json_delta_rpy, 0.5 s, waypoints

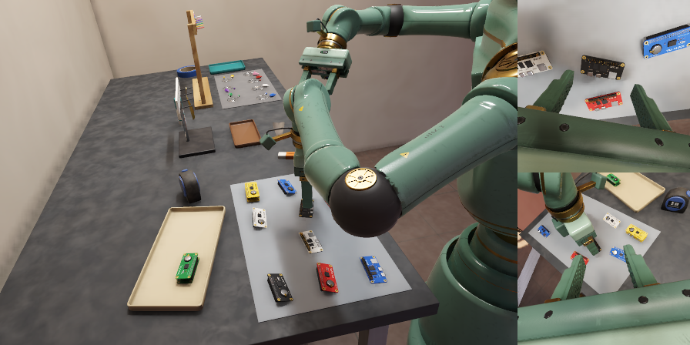R 493 111 209, 8 78 -62, 100 -10 0, 52. L 449 254 49, 0 -1 -100, 26 -97 1, 78. Camera 197 895 537, 43 -73 -53, -89 -45 -9

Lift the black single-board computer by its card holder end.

{"right": {"position": {"x": 0.1, "y": 0.0, "z": -0.1}}, "left": {"position": {"x": 6.4, "y": 5.2, "z": -36.8}, "rotation": {"roll": 0.0, "pitch": 0.2, "yaw": 1.8}}}
